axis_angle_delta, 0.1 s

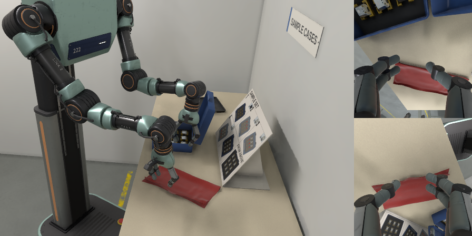R 553 -118 106, -7 18 -98, -99 13 9, 47, tips 0 -33 145, 12 31 147, -12 32 147. L 486 148 105, -6 -19 -98, 98 15 -9, 48, tips 0 33 145, 12 -32 146, -12 -32 146. Base. Camera 1024 -895 845, -43 77 -47, 86 51 5

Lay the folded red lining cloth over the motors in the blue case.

right position: -1.0 2.1 -0.8; rotation: 0.88 0.41 0.23 4.4; gripper: 4.8; thumb: 0.0 0.0 0.0; index: 0.0 0.0 0.0; middle: 0.0 0.0 0.0
left position: 3.5 -3.5 -0.7; rotation: -0.97 0.08 -0.24 4.2; gripper: 4.8; thumb: 0.0 0.0 0.0; index: 0.0 0.0 0.0; middle: 0.0 0.0 0.0
base: 0.0 0.0 0.0
